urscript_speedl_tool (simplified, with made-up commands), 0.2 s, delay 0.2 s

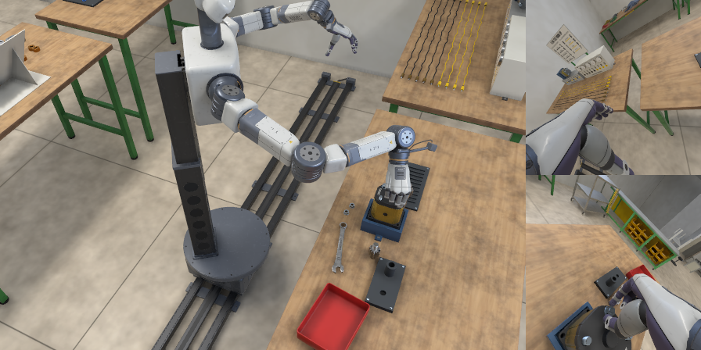R 414 1191 992, 1 100 0, -7 1 -100, 7, tips 15 31 124, 15 62 125, 7 43 74, -10 40 66, -21 39 60. L 297 1075 1718, 0 100 0, -99 0 -17, 96, tips 15 12 123, 21 -106 124, 4 -106 125, -13 -107 122, -28 -104 102. Base. Camera 1372, -2 73 69, 100 3 0

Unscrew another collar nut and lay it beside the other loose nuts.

right: speedl(in_tool([0.000, 0.000, 0.000, 0.01, 0.01, 0.02]), a=5)
right: rq_move(255)
right: set_thumb([0.004, 0.034, -0.009])
right: set_index([0.007, -0.033, -0.013])
right: set_middle([0.000, 0.000, -0.008])
right: set_ring([0.000, 0.000, 0.000])
right: set_little([-0.001, 0.000, -0.005])
left: speedl(in_tool([0.000, 0.000, 0.000, 0.00, 0.00, 0.00]), a=5)
left: rq_move(0)
left: set_thumb([0.000, 0.000, 0.000])
left: set_index([0.000, 0.000, 0.000])
left: set_middle([0.000, 0.000, 0.000])
left: set_ring([0.000, 0.000, 0.000])
left: set_little([0.000, 0.000, 0.000])
set_base([0.000, 0.000, 0.00])
